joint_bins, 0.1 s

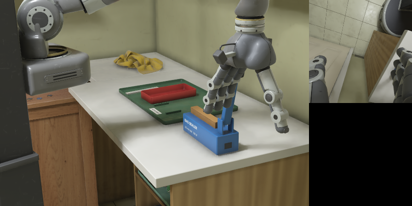R joints 27 68 -82 88 37 100 127, 253 -577 233, 0 0 -100, 0 100 0, 152, tips 0 -92 176, 30 90 178, 0 90 178, -30 90 178. Torso joints 878. Camera -497 -1236 590, 57 76 -32, 79 -61 -3

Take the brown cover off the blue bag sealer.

128 128 128 128 128 128 128 255 128 129 128 128 127 128 128 127 128 128 127 128 128
